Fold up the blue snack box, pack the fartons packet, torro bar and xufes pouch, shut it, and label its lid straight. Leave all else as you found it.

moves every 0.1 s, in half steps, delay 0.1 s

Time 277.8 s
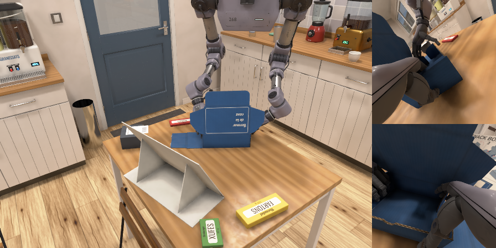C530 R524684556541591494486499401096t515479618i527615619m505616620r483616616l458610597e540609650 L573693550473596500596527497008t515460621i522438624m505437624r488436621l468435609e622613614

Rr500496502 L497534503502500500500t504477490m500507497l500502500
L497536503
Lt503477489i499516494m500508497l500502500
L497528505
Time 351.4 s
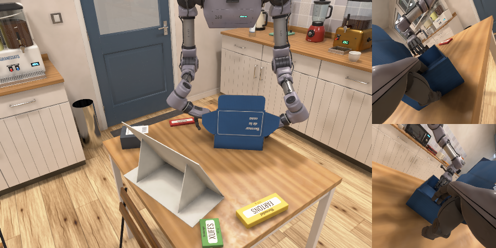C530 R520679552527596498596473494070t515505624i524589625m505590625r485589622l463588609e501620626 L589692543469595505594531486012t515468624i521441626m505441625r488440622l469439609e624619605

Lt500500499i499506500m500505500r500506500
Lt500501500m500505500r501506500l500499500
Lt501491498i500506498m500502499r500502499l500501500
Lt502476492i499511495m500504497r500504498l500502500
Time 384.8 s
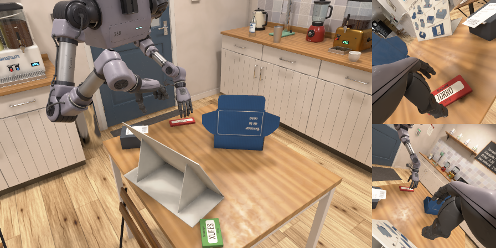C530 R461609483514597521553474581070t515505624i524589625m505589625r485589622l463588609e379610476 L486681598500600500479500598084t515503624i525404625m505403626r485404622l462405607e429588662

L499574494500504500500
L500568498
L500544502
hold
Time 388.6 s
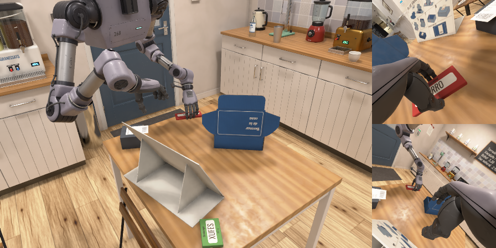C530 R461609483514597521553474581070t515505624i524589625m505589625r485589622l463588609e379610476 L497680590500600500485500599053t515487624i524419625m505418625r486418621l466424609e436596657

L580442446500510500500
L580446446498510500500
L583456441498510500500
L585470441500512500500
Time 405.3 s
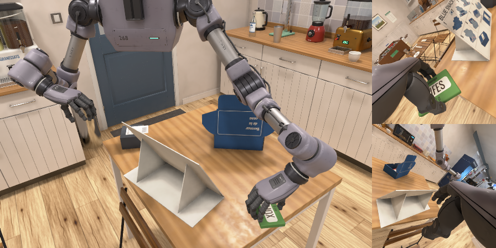C530 R404609461526597497596474491070t515505624i524589625m505589625r485589622l463588609e360610531 L554654394500600500600500509065t515494625i524414626m505414625r486414622l465419610e551590466

Lt502482499 B464509560
B458510570
B454511576
B452511579
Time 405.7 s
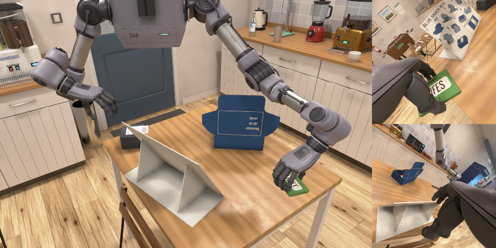C530 R423609467526597502596474507070t515505624i524589625m505589625r485589622l463588609e368610528 L582654426500600500597500526065t515494625i524414626m505414625r486414622l465419610e567590497

B450511581
B451511581
B451511581
B453511578
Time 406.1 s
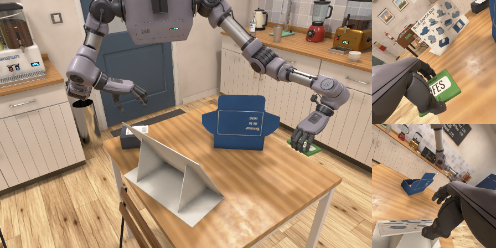C530 R447609481524597508592474529070t515505624i524589625m505589625r485589622l463588609e379610528 L611654477500600500588500547065t516494625i524414626m505414625r486414622l465419610e580590542

B457510571
B462509562
B467508555
B473507544
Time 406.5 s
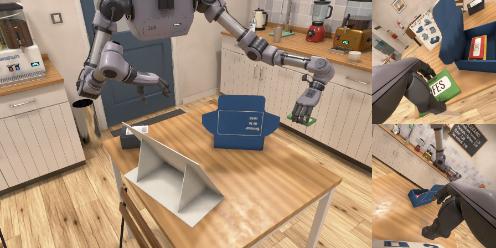C530 R465609498522597513584474548070t515505624i524589625m505589625r485589622l463588609e389610529 L626654528500600500576500564065t516494625i524414626m505414625r486414622l465419610e583590585

B480506534
B487504522
hold
hold
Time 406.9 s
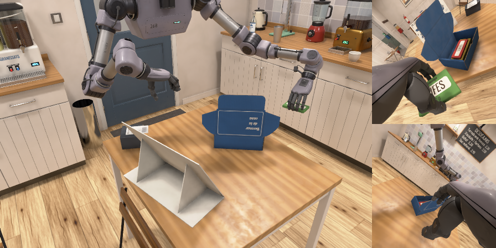C530 R473610508521597515579474556070t515505624i524589625m505589625r485589622l463588609e394610531 L630654555500600500569500572065t516494625i524414626m505414625r486414622l465419610e581590607

hold
hold
hold
hold
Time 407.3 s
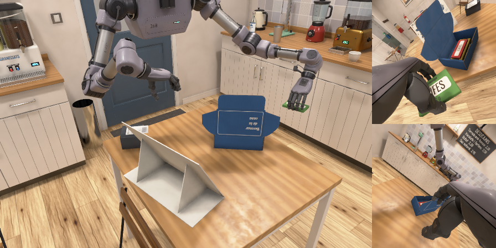C530 R473609508521597515579474556070t515505624i524589625m505589625r485589622l463588609e394610531 L630654555500600500569500572065t516494625i524414626m505414625r486414622l465419610e580590607

hold
L462510495500488500500
L420520490500478500500
L387530492500474500500t500482499
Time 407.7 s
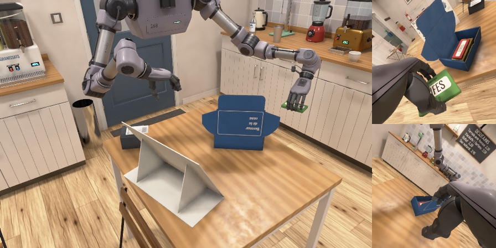C530 R474609507521597515579474556070t515505624i524589625m505589625r485589622l463588609e394610531 L626655554500600500565500576065t516494625i524414626m505414625r486414622l465419610e579592610

L384526488498472500500
L384526486498470500500
L386526488499470502500
L384528486499470502500
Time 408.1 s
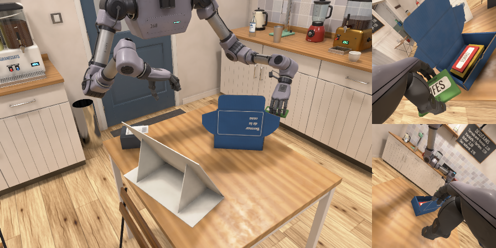C530 R473609508521597515579474556070t515505624i524589625m505589625r485589622l463588609e394610531 L602660552501600500549499587065t515494625i524414626m505414625r486414622l465419610e565605629

L386526486500470500500
L384528486500470500500
L388526487498470500500
L390526487498474500500
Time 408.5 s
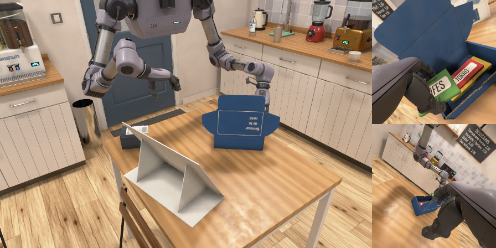C530 R473609508521597515579474556070t515505624i524589625m505589625r485589622l463588609e394610531 L578666549500600500529500596065t515494625i524414626m505414625r486414622l465419610e543614635

L392528484500478500500
L417554487500484500500
L453584493
L485582499
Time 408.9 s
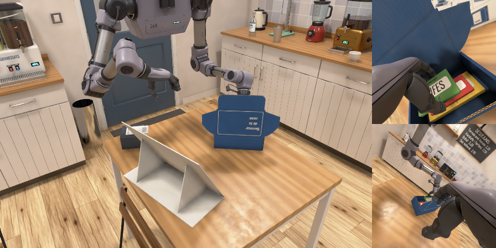C530 R473609508521597515579474556070t515505624i524589625m505589625r485589622l463588609e394610531 L559675546500600500514500599065t515494625i524414626m505414625r486414622l465419610e516619632

L496556499t501485500i499509500m500504500
L500526498500500500500t500494500i500504500m500502500r500501500
Lt500501500i500499500m500499500r500499500
Ll500499500
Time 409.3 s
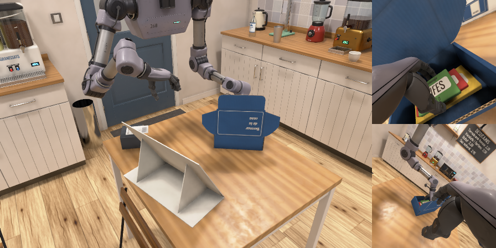C530 R473609508521597515579474556070t515505624i524589625m505589625r485589622l463588609e394610531 L558685546500600500514500599066t515495625i524414626m505414625r486414622l465419610e513619629

Li500499500m500499500r500499500
Lt500501500i500499500m500499500r500499500l500498500
Lt500502500i500497500m500497500r500497500l499497500
Lt500506500i501494500m500493500r499493500l499493500
Li501493500m500493500r499493500l498490498
Lt500503500l498491498
hold
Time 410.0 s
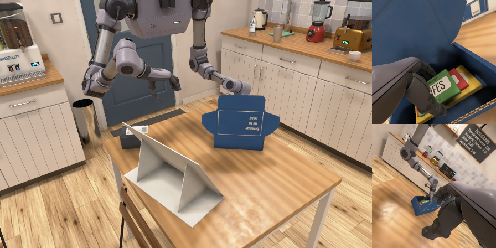C530 R473609508521597515579474556070t515505624i524589625m505589625r485589622l463588609e394610531 L558685546500600500514500599079t515501624i525407626m505407625r485407622l463411609e514619629

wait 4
L500500498
hold
hold
hold
L500464500t500498500i500502500m500503500r500503500l501503501
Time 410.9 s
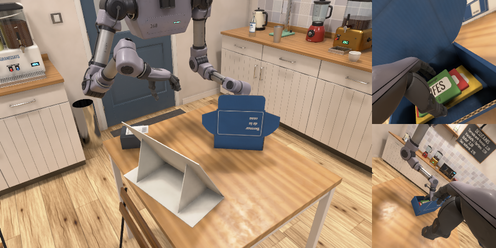C530 R473609508521597515579474556070t515505624i524589625m505589625r485589622l463588609e394610531 L558685546500600500514500599082t515502624i525405626m505405625r485405622l462408608e513619629

L499428502t500494500i499505500m500506500r501506500l501506502
L492414516t500491500i499509500m500509500r501509500l502509501
L481422533t500489500i499510500m500511500r501510500l502509500
L470436548t500489500i499511500m500511500r501511500l502509499
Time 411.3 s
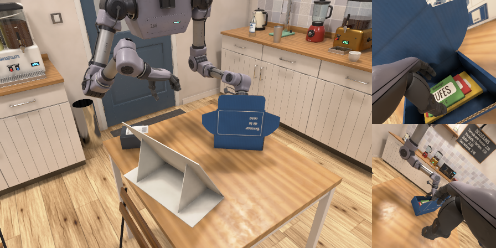C530 R473609508521597515579474556070t515505624i524589625m505589625r485589622l463588609e394610531 L558674547500600500514500599071t515497625i524410626m505410625r485410622l464414610e512619632

L466448555t500489500i499511500m500512500r501511500l502508499
L476472538t500490500i499511500m500511500r501511500l502509500
L490490517t500490500i499511500m500511500r501511500l501505500
Lt500490500i499506500m500505500r500505500l501505500
